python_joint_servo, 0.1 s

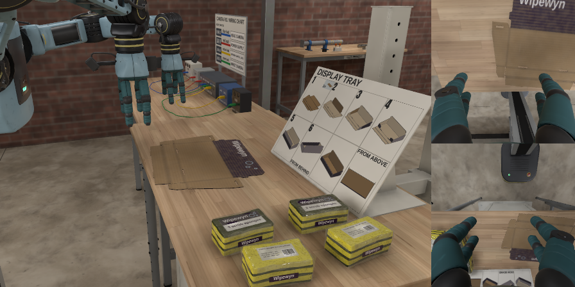R joints -26 131 42 127 125 -76 -34, 363 -196 224, 0 0 -100, 0 100 0, 87, tips 19 -51 131, 19 52 131, -19 52 131, -19 -52 131. L joints 98 37 -92 87 -85 92 -42, 528 165 169, 2 0 -100, -4 -100 0, 112, tips 19 66 131, 19 -66 131, -19 -66 131, -19 66 131. Torso joints 781. Base. Camera 277 -1018 460, 30 89 -36, 95 -32 -1
right.servo_j([-0.453, 2.282, 0.738, 2.215, 2.174, -1.324, -0.589])
right.gripper.move(0.087)
right.move_thumb(0.019, -0.051, 0.131)
right.move_index(0.019, 0.052, 0.131)
right.move_middle(-0.019, 0.052, 0.131)
right.move_ring(-0.019, -0.052, 0.131)
left.servo_j([1.709, 0.649, -1.604, 1.524, -1.481, 1.612, -0.734])
left.gripper.move(0.112)
left.move_thumb(0.019, 0.066, 0.131)
left.move_index(0.019, -0.066, 0.131)
left.move_middle(-0.019, -0.066, 0.131)
left.move_ring(-0.019, 0.066, 0.131)
torso.move(0.781)
base.move(0.000, 0.000, 0.000)

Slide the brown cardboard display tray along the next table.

right.servo_j([-0.451, 2.280, 0.738, 2.217, 2.174, -1.325, -0.589])
right.gripper.move(0.069)
right.move_thumb(0.019, -0.043, 0.131)
right.move_index(0.019, 0.042, 0.132)
right.move_middle(-0.019, 0.042, 0.132)
right.move_ring(-0.019, -0.042, 0.132)
left.servo_j([1.662, 0.499, -1.619, 1.383, -1.536, 1.533, -0.755])
